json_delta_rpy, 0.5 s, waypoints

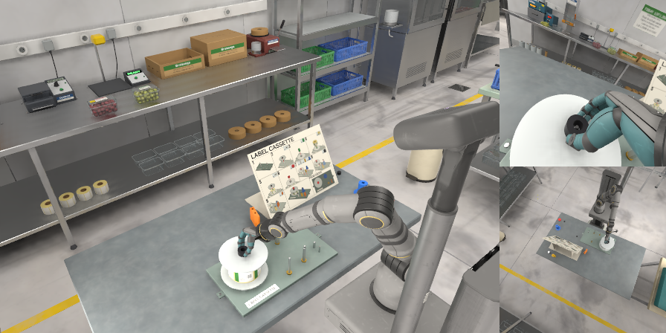R 463 289 131, 8 39 -92, 98 -19 1, 30, tips 13 17 105, 17 60 105, 3 60 105. Base. Camera -305 752 1062, 70 -46 -55, -57 -82 -4

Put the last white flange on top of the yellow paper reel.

{"arm": {"position": {"x": 1.6, "y": -1.3, "z": -9.2}, "rotation": {"roll": -0.5, "pitch": -0.1, "yaw": 0.0}, "grip": 0.19, "thumb": {"thumb_x": 1.0, "thumb_y": 17.0, "thumb_z": -4.0}, "index": {"index_x": -0.4, "index_y": -10.7, "index_z": -2.8}, "middle": {"middle_x": 0.1, "middle_y": -5.0, "middle_z": -1.7}}, "base": {"forward": 0.1, "left": 0.2, "turn_left": 0.0}}
